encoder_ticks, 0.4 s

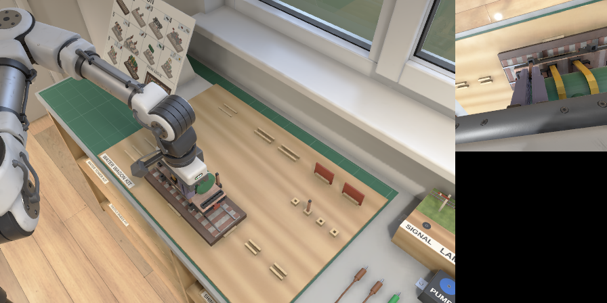R joints -55 101 94 141 -94 -79 -76, 535 -81 139, 0 0 -100, 17 99 0, 5. Torso joints 643. Base. Camera 236 -476 817, 49 44 -75, 62 -78 -5
1427,3202,3122,3652,978,1155,1183,5,643,0,0,2048

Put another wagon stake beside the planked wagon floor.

1433,3190,3149,3650,1006,1162,1178,0,643,0,0,2048
